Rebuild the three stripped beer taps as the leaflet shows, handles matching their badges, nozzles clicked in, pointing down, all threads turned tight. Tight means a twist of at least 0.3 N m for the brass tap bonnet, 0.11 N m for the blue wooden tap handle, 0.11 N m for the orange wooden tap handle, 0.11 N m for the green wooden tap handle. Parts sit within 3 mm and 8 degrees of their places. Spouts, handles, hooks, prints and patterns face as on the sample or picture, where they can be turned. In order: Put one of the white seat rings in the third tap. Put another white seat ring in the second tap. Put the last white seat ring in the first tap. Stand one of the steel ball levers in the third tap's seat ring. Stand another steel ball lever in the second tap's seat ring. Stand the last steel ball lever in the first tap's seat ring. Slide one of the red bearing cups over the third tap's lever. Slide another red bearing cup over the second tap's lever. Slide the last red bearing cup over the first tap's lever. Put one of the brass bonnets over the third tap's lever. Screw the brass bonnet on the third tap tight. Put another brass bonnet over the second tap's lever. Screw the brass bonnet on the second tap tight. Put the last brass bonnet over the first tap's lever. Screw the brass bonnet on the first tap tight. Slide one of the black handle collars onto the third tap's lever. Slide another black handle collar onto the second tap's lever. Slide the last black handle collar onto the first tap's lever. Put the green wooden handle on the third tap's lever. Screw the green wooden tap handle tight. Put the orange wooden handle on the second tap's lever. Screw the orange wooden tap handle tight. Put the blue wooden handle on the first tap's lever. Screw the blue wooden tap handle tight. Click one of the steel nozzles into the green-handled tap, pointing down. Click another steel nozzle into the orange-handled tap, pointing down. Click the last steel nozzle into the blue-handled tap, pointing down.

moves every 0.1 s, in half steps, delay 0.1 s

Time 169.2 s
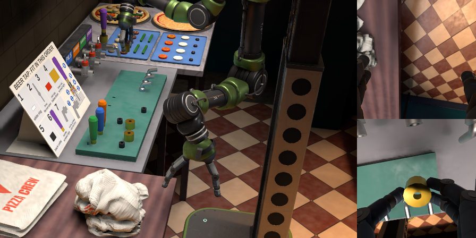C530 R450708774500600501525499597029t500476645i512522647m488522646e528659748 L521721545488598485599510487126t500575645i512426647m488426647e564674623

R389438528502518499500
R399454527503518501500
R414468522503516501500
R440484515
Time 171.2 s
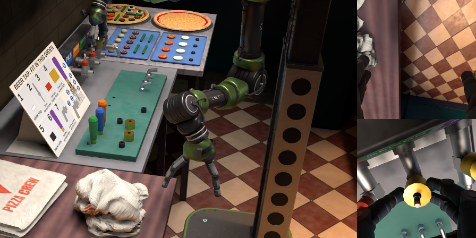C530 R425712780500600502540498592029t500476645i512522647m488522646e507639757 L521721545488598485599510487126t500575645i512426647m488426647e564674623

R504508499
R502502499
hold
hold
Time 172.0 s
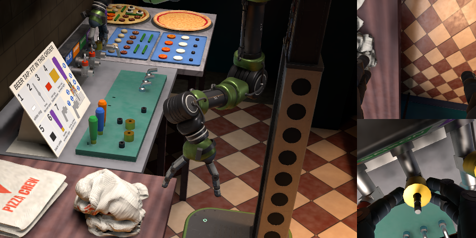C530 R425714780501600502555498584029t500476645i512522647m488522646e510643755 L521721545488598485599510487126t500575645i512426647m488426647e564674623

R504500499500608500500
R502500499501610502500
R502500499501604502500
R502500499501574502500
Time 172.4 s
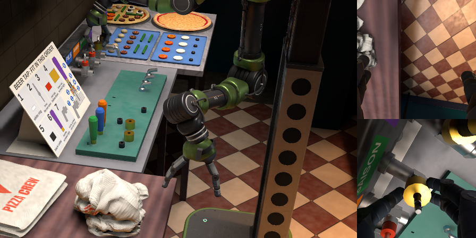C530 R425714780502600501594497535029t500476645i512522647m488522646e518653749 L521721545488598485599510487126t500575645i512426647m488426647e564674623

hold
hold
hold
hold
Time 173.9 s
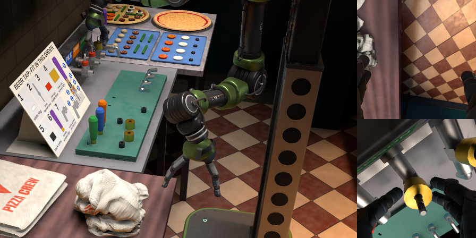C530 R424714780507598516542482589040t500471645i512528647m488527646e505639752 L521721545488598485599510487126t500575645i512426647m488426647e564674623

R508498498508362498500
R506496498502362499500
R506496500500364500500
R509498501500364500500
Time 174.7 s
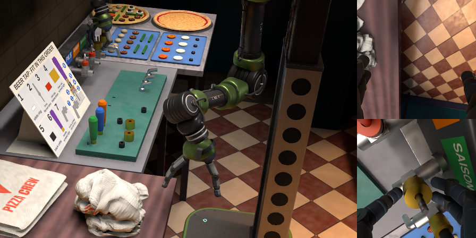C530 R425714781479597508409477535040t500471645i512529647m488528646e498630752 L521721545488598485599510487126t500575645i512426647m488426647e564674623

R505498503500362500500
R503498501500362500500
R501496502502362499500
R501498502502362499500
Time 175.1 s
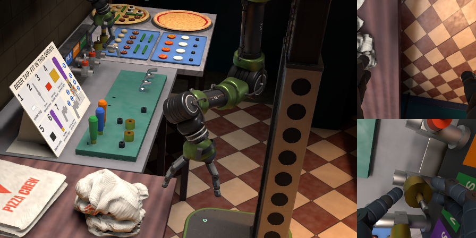C530 R425714781479597489413477457040t500471645i512529647m488528646e500634750 L521721545488598485599510487126t500575645i512426647m488426647e564674623

R501498502502364499500
R501498502500364500500
R500498500500362500500
R500498500500362500500
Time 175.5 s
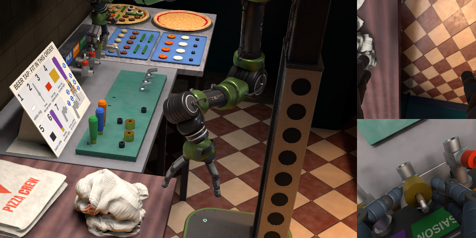C530 R425714781494597478472477407040t500471645i512529647m488528646e504639748 L521721545488598485599510487126t500575645i512426647m488426647e564674623

R497498499501362502500
R497498499501364502500
R497498499501370502500
R500498500503408501500
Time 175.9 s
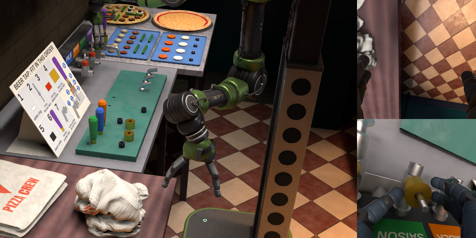C530 R424714781512597480549477416040t500471645i512529647m488528646e507643747 L521721545488598485599510487126t500575645i512426647m488426647e564674623

R501498502
R503498501501486502500
hold
hold
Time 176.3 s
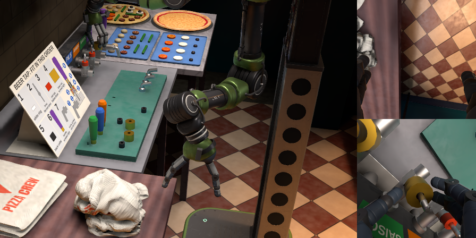C530 R424714781517598485572478434040t500471645i512529647m488528646e508644747 L521721545488598485599510487126t500575645i512426647m488426647e564674623

Rt500504500i500495499m500496500
R504500499500502500500t500505500i500494499m500495500
hold
R504498499500504500500t500505500i500495500m500495500
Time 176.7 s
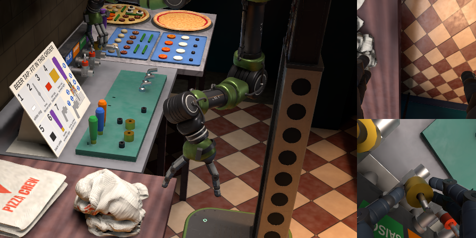C530 R424714781516598485572478434033t500475645i512525646m488525647e508644747 L521721545488598485599510487126t500575645i512426647m488426647e564674623

R502498499t500502500i500499500m500499500
R502498499500510500500t500508498i500495499m500494499
R504498501500544500500t500513495i500491497m500490497
R506498500500584500500t500515494i500489496m500488496
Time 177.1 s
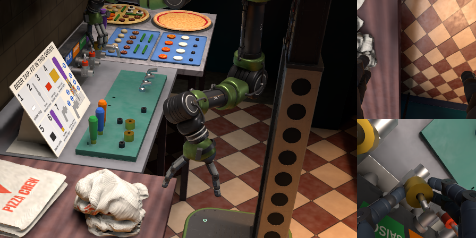C530 R424714781515597484566478428030t500476645i512523647m488523647e508644747 L521721545488598485599510487126t500575645i512426647m488426647e564674623

R506498500500614500500t500516494i500488496m500488496
R508498499500626500500t500515495
R508498499500628500500i500489497
R508498499500630500500
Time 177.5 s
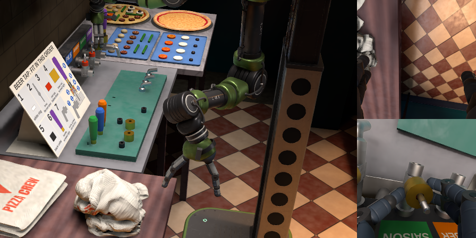C530 R425714781500597477504477403029t500477645i512523646m488523646e506642747 L521721545488598485599510487126t500575645i512426647m488426647e564674623

R508498498499630498500
R507498496499630498500
R505498496499628498500
R504496494500628500500
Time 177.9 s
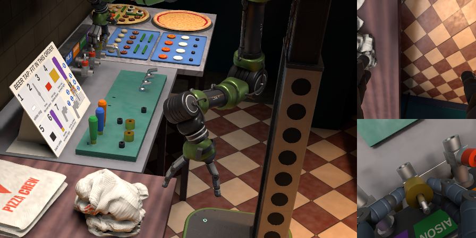C530 R425714781485597483435477427029t500477645i512523646m488523646e502636749 L521721545488598485599510487126t500575645i512426647m488426647e564674623

R504496494500628500500
R504498494500628500500
R503496495498628501500
R502496493498628501500
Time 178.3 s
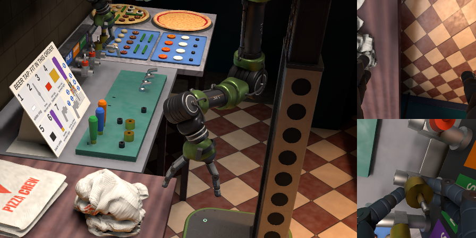C530 R425714781477597499403477492029t500477645i512523646m488523646e499632751 L521721545488598485599510487126t500575645i512426647m488426647e564674623

R500496494498630501500
R498498494498630501500
R499498496498628501500
R499498496501628502500
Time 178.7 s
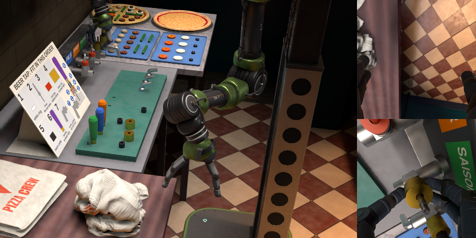C530 R425714780483597515425478562029t500477645i512522646m488523646e498630752 L521721545488598485599510487126t500575645i512426647m488426647e564674623

R497498497501628502500
R497498499501630502500
R497498499499630503500
R498498501499628503500
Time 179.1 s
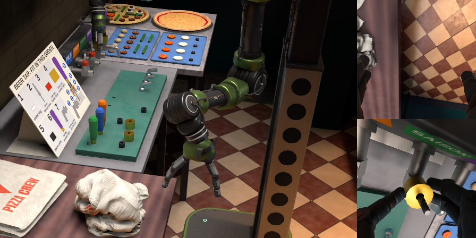C530 R425715780498597523489477597029t500477645i512523646m488523646e502635752 L521721545488598485599510487126t500575645i512426647m488426647e564674623

R496498501501628502500
R498498501500622500500
R498498501500586500500
R500498500501544502500
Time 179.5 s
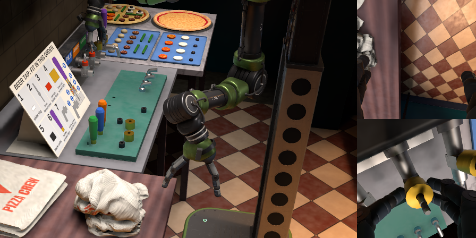C530 R424715780513597519554477581029t500477645i512523646m488523646e505640751 L521721545488598485599510487126t500575645i512426647m488426647e564674623

R502498499501514502500
hold
hold
R502498499500498500500t500511497i500491498m500491498
Rt500504499i500497499m500497499
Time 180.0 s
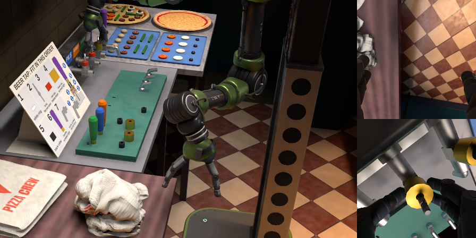C530 R424715780514597518559478577029t500477645i512523646m488523646e506641751 L521721545488598485599510487126t500575645i512426647m488426647e564674623

R502496499500496500500t500499500i500501500m500501500
R504498499500490500500t500498500i500502500m500502500
R504498499500454500500t500497500i500503500m500503500
R506498498500416500500
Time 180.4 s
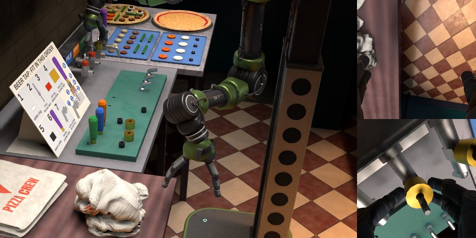C530 R424714780513597518556478580033t500475645i512525646m488525647e506640751 L521721545488598485599510487126t500575645i512426647m488426647e564674623

R508498498500386500500t500498500
R510498497500374500500
R508498499500372500500
R508498499500372500500i500501500m500501500
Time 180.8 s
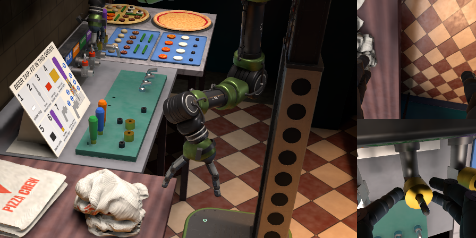C530 R425715780499597523496477597037t500473645i512527646m488527647e502636752 L521721545488598485599510487126t500575645i512426647m488426647e564674623

R506496500500372500500t500499500
R509496501499372498500
R507496502499372498500m500501500
R507498502499372498500
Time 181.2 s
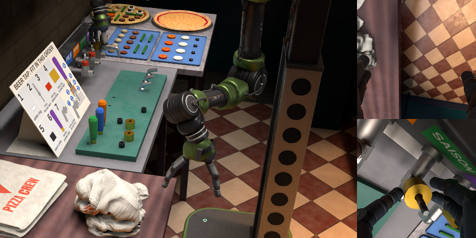C530 R425715780483597516430477567039t500472645i512527646m488527647e499630753 L521721545488598485599510487126t500575645i512426647m488426647e564674623

R505498503500372500500
R507498502500372500500
R505496503500370500500
R504498501500370500500i500501500
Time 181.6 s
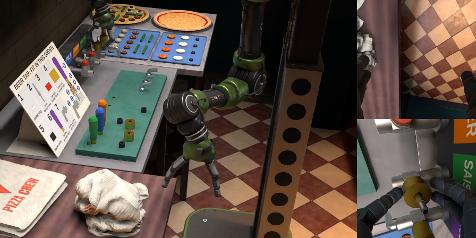C530 R425715781477597500403477500039t500472645i512527646m488528647e499631751 L521721545488598485599510487126t500575645i512426647m488426647e564674623

R501496502500372500500t500499500
R501498502502372499500
R501498502502372499500
R501498502502372499500
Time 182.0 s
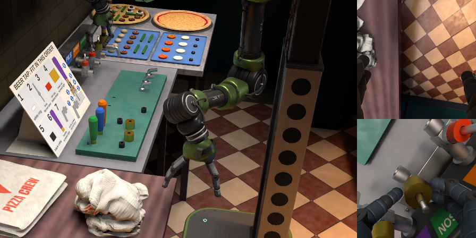C530 R425714781484597484430477432040t500471645i512528646m488528647e501636749 L521721545488598485599510487126t500575645i512426647m488426647e564674623

R501498502500372500500
R498498501500372500500
R497498499500372500500
R497498499501372502500
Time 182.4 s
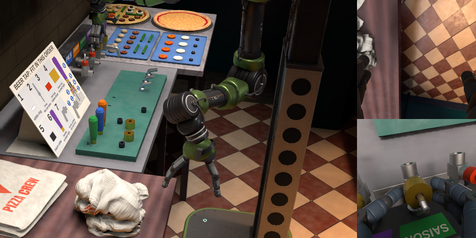C530 R425714781500597477497477403040t500471645i512528646m488528647e505641748 L521721545488598485599510487126t500575645i512426647m488426647e564674623

R499498498501372502500
R499498498501378502500
R500498500501414502500
R501498502501456502500
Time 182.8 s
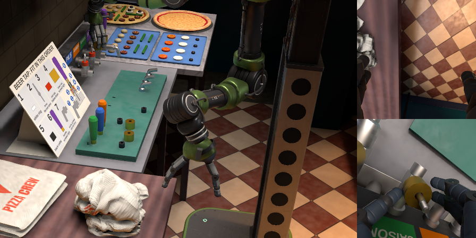C530 R424714781515597483564477427040t500471645i512528646m488528647e508644747 L521721545488598485599510487126t500575645i512426647m488426647e564674623

hold
hold
R504498499500500500500
hold
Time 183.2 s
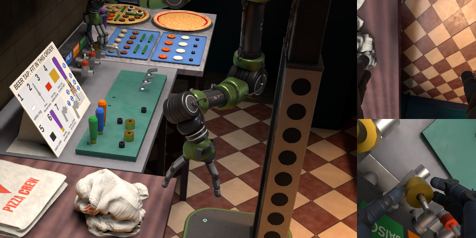C530 R424714781517597485572477434040t500471645i512528646m488528647e508644748 L521721545488598485599510487126t500575645i512426647m488426647e564674623

Rt500503500i500496500m500496500
Rt500504500i500495500m500495500
R502498499500502500500m500495500
Rt500504501i500495500m500495500
R502498499500504500500t500501501i500499500m500499500
Rt500504499i500496499m500496499
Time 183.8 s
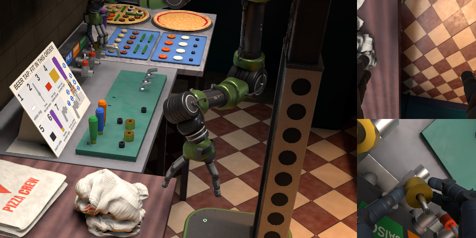C530 R424714781517597485571477434033t500474646i512524647m488524647e508644748 L521721545488598485599510487126t500575645i512426647m488426647e564674623

R502500499500510500500t500510496i500492497m500491497
R504500501500544500500t500515494i500488496m500488496
R504498501500584500500t500513495
R506498500500614500500t500514496i500488497m500487497
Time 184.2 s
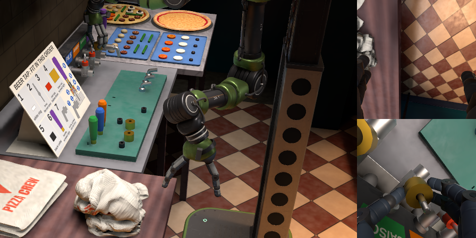C530 R424715781514597482561477424030t500476644i512523646m488523646e507644747 L521721545488598485599510487126t500575645i512426647m488426647e564674623

R506498500500626500500t500513496
R508496499502628499500m500488497
R508498499502630499500i500489497
R508498498502628499500
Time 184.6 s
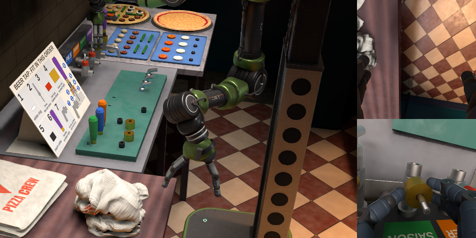C530 R425715781499597477495477403029t500476644i512522646m488522647e505640748 L521721545488598485599510487126t500575645i512426647m488426647e564674623

R506498498500628500500
R505498496500628500500
R505498496500630500500
R505498496499630498500
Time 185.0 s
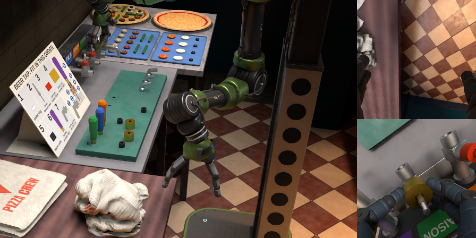C530 R425715781483597485429477434029t500476644i512522646m488522647e501635749 L521721545488598485599510487126t500575645i512426647m488426647e564674623

R504498494497628499500
R503498495498628501500
R503498495498628501500
R503498495500628500500
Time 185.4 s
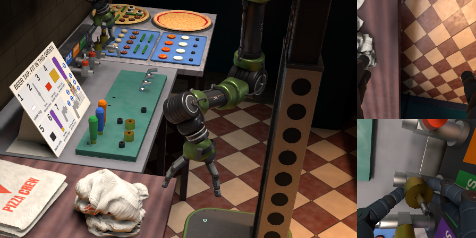C530 R425715780477597501403477502029t500476644i512522646m488522647e498630751 L521721545488598485599510487126t500575645i512426647m488426647e564674623

R501498496498628501500
R501498496498630501500
R499498496499630503500
R499498496499630503500
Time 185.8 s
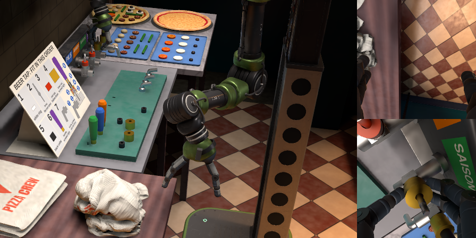C530 R425715780484597516431478569029t500476644i512522646m488522647e499631753 L521721545488598485599510487126t500575645i512426647m488426647e564674623

R497498497501628502500
R497498499500628500500
R497498499500628500500
R498498501499630503500
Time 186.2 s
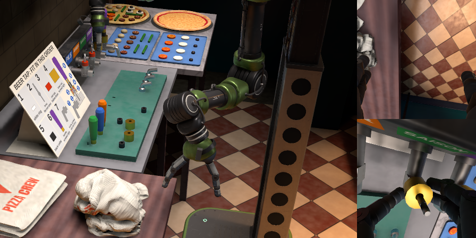C530 R425715780500597523498477597029t500476644i512522646m488522647e502636752 L521721545488598485599510487126t500575645i512426647m488426647e564674623

R498498501499622503500
R500498500499586503500
R500498500500544500500
hold
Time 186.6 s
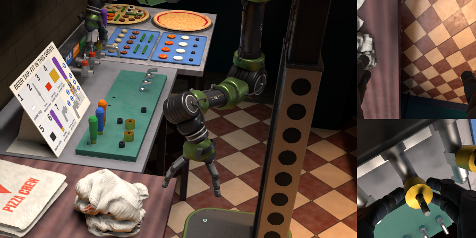C530 R424715780513598518557478579029t500476644i512522646m488522647e506640751 L521721545488598485599510487126t500575645i512426647m488426647e564674623

hold
hold
Rt500510497i500492498m500491497
R504498499501498502500t500503499i500497499m500497499
Rt500499500i500501500m500501500
